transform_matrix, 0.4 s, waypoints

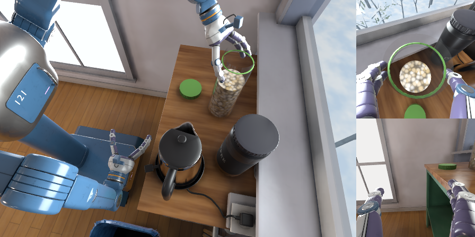R 439 -3 13, 0 100 -3, 100 0 0, 126, tips 0 -76 146, 12 74 146, -12 74 147. L 767 205 261, 60 -35 -72, -50 -86 0, 116, tips 0 67 146, 12 -66 147, -12 -66 147. Camera 676 -246 722, -8 45 -89, 98 19 0
right matrix: 0.002 1.000 0.004 0.439 0.031 -0.004 1.000 -0.003 1.000 -0.002 -0.031 0.013; gripper: 0.126; thumb: 0.000 -0.076 0.146; index: 0.012 0.074 0.146; middle: -0.012 0.074 0.147
left matrix: 0.626 -0.502 0.597 0.767 -0.360 -0.865 -0.350 0.205 0.692 0.004 -0.722 0.261; gripper: 0.116; thumb: 0.000 0.067 0.146; index: 0.012 -0.066 0.147; middle: -0.012 -0.066 0.147

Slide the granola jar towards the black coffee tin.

right matrix: 0.001 1.000 0.005 0.439 0.032 -0.005 0.999 -0.003 0.999 -0.001 -0.032 0.013; thumb: 0.000 -0.075 0.146; index: 0.012 0.074 0.147
left matrix: 0.624 -0.502 0.598 0.767 -0.360 -0.865 -0.350 0.203 0.693 0.003 -0.721 0.260; gripper: 0.104; thumb: 0.000 0.061 0.147; index: 0.012 -0.060 0.148; middle: -0.012 -0.061 0.148
